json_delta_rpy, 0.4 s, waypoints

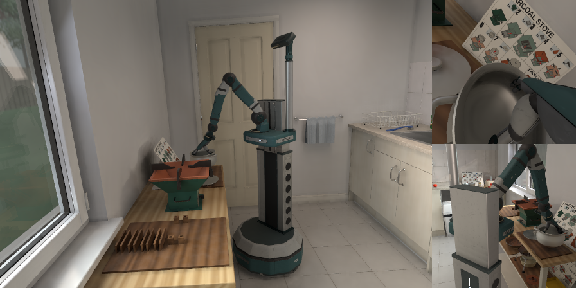R 411 -231 112, -13 10 -99, 80 -58 -16, 96, tips 14 -25 114, 21 129 107, 4 125 112. Base. Camera 1502 1347 668, -59 -77 -23, -78 62 -6

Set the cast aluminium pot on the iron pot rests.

{"arm": {"position": {"x": 10.3, "y": 4.2, "z": 45.7}, "rotation": {"roll": 0.1, "pitch": 0.1, "yaw": 1.5}, "thumb": {"thumb_x": 12.0, "thumb_y": -33.0, "thumb_z": -37.0}, "index": {"index_x": -0.1, "index_y": 0.0, "index_z": -0.1}, "middle": {"middle_x": -2.1, "middle_y": 28.8, "middle_z": -25.1}}}
